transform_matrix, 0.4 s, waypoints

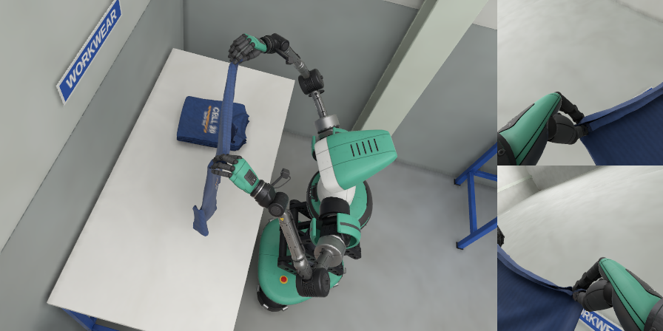R 526 -216 1564, 70 62 -37, 27 25 93, 0, tips 14 39 124, 21 49 125, 6 49 126, -13 47 122, -28 49 109. L 530 204 1555, 84 -39 -38, -35 16 -92, 0, tips 15 -37 126, 21 -52 126, 9 -52 127, -12 -47 122, -28 -49 109. Base. Camera 509 869 2623, -6 -53 -85, -99 -9 12
right matrix: -0.665 0.272 0.695 0.526 0.746 0.245 0.619 -0.216 -0.002 0.930 -0.366 1.564; gripper: 0.000; thumb: 0.014 0.039 0.124; index: 0.021 0.049 0.125; middle: 0.006 0.049 0.126; ring: -0.013 0.047 0.122; little: -0.028 0.049 0.109
left matrix: -0.420 -0.350 0.837 0.530 -0.908 0.156 -0.390 0.204 0.006 -0.924 -0.383 1.555; gripper: 0.000; thumb: 0.015 -0.037 0.126; index: 0.021 -0.052 0.126; middle: 0.009 -0.052 0.127; ring: -0.012 -0.047 0.122; little: -0.028 -0.049 0.109
base: 0.000 0.000 0.000

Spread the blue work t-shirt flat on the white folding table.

right matrix: -0.666 0.274 0.694 0.527 0.746 0.246 0.619 -0.216 -0.001 0.930 -0.368 1.563; thumb: 0.019 0.071 0.109; index: 0.019 0.031 0.116; middle: 0.005 0.038 0.120; little: -0.027 0.049 0.109
left matrix: -0.421 -0.351 0.836 0.528 -0.907 0.157 -0.391 0.203 0.006 -0.923 -0.385 1.555; thumb: 0.019 -0.074 0.108; index: 0.019 -0.034 0.117; middle: 0.005 -0.039 0.120
